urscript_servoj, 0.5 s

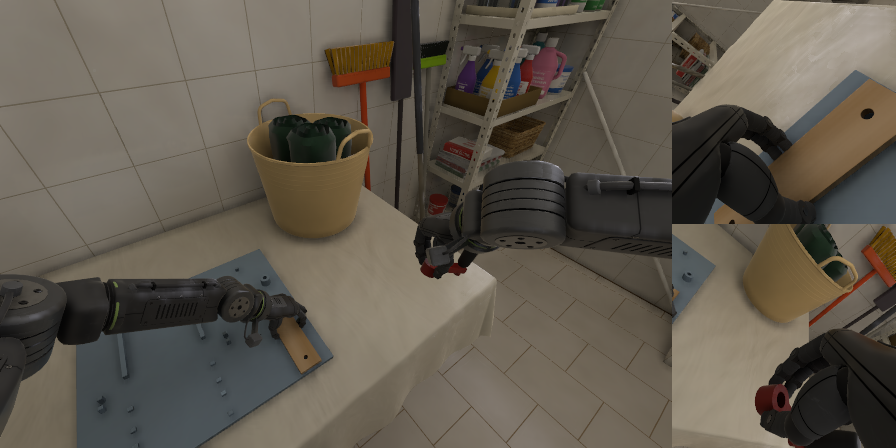R joints 114 61 -104 134 68 -73 64, 448 -180 321, 1 -7 -100, 98 21 0, 17, tips 12 22 104, 20 52 105, 5 51 105, -9 36 47, -18 35 43. L joints 79 30 -120 80 96 -17 -15, 539 76 22, 0 0 -100, -50 87 0, 48, tips 13 -8 105, 20 -69 105, 6 -69 105, -8 -34 53, -18 -33 49. Torso joints 747. Base. Camera 139 -7 664, 77 -6 -63, -7 -100 0
servoj([1.9905, 1.0660, -1.8177, 2.3412, 1.1898, -1.2746, 1.1203]) # right
rq_move(200) # right
set_thumb([0.012, 0.022, 0.104]) # right
set_index([0.020, 0.052, 0.105]) # right
set_middle([0.005, 0.051, 0.105]) # right
set_ring([-0.009, 0.036, 0.047]) # right
set_little([-0.018, 0.035, 0.043]) # right
servoj([1.3741, 0.5195, -2.0919, 1.3997, 1.6777, -0.2926, -0.2614]) # left
rq_move(105) # left
set_thumb([0.013, -0.008, 0.105]) # left
set_index([0.020, -0.069, 0.105]) # left
set_middle([0.006, -0.069, 0.105]) # left
set_ring([-0.008, -0.034, 0.053]) # left
set_little([-0.018, -0.033, 0.049]) # left
set_torso([0.747])
set_base([0.000, 0.000, 0.0000])

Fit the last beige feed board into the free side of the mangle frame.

servoj([1.9935, 1.0661, -1.8161, 2.3425, 1.1930, -1.2776, 1.1199]) # right
rq_move(248) # right
set_thumb([0.015, 0.044, 0.097]) # right
set_index([0.018, 0.039, 0.101]) # right
set_middle([0.005, 0.042, 0.100]) # right
servoj([1.5510, 0.5768, -2.1315, 1.5636, 1.6256, -0.3453, -0.1030]) # left
rq_move(152) # left
set_thumb([0.014, -0.028, 0.102]) # left
set_index([0.019, -0.059, 0.105]) # left
set_middle([0.005, -0.058, 0.103]) # left
set_ring([-0.008, -0.034, 0.051]) # left
set_little([-0.017, -0.033, 0.045]) # left
